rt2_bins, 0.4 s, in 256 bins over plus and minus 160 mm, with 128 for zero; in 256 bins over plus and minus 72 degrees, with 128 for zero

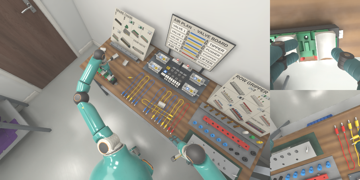R 372 11 1088, 0 0 -100, 0 100 0, 126, tips 0 -75 146, 12 74 147, -12 74 147. L 250 740 980, 1 1 -100, 19 -98 -1, 51, tips 0 34 145, 12 -34 146, -12 -34 146. Base. Camera 219 157 1905, 14 34 -93, 86 -51 -6

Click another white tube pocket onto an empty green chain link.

0 128 128 128 128 128 128 0 128 128 128 128 128 128 128 128 128 163 65 124 128 128 104 148 128 128 128 128 128 128 128 128 128 128 128 128
